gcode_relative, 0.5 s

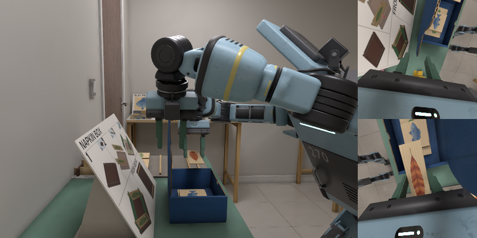R 542 -133 122, 2 30 -95, 100 -7 0, 49. L 657 153 239, -2 -25 -97, -100 7 0, 40. Base. Camera 723 748 387, -14 -98 -15, -99 14 1

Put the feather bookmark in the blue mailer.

T1 G91 G1 X18.8 Y84.7 Z-9.6 A0.0 B0.0 C0.0 S38.9
